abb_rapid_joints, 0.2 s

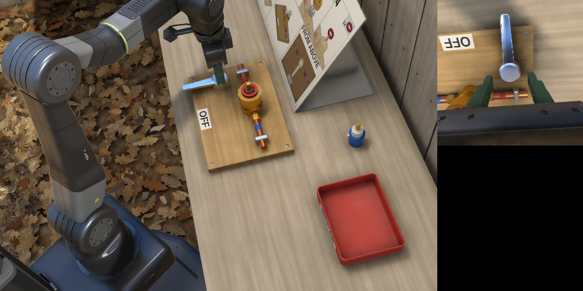R joints -7 22 78 0 80 43, 524 -6 75, 0 0 -100, 58 82 0, 56. Torso joints 260. Base. Camera 3 -698 1090, 30 45 -84, 68 -72 -14
MoveAbsJ [-7.4,21.6,78.1,-0.1,80.3,42.7], vmax, fine, tool0;
g_MoveTo 55.8;
Set_torso [259.9];
Set_base [0.0,0.0,0.0];

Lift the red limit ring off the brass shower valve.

MoveAbsJ [-6.1,20.0,72.6,-0.1,87.4,41.4], vmax, fine, tool0;
g_MoveTo 52.8;
Set_base [-0.1,0.0,0.0];
